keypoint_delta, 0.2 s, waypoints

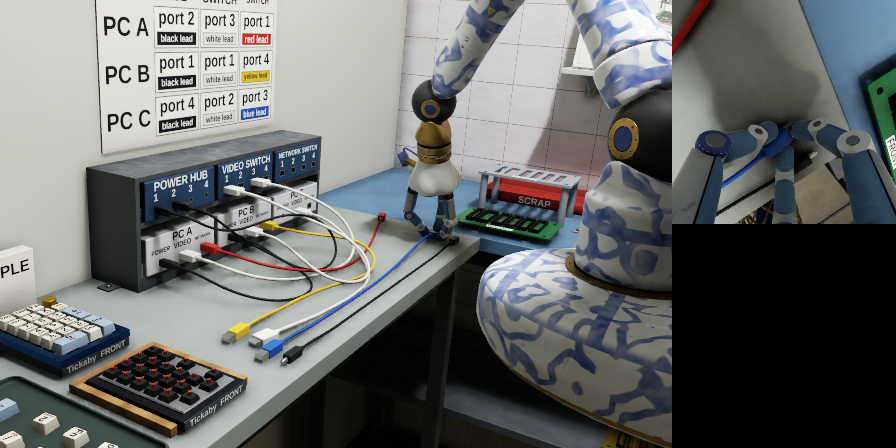R 205 366 1193, 14 96 23, 99 -14 1, 16, tips 0 -15 147, 15 8 146, -13 8 147. Base. Camera 383, 2 29 96, 100 -6 0

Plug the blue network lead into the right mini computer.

R489505481535484537503485535t500503499i498499500m503497499 B500500500
